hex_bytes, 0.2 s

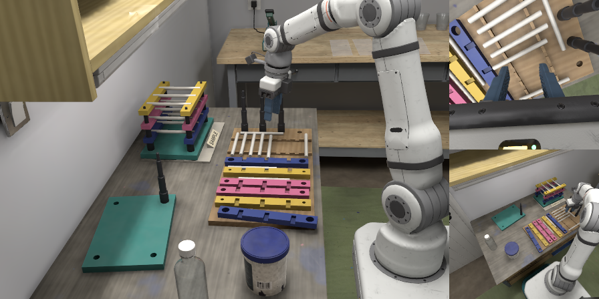R 104 574 1233, -10 99 6, 52 0 85, 43. Base. Camera 706, -3 49 87, 100 6 0

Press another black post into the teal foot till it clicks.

78EA5E81680783A7FD9B9800800800
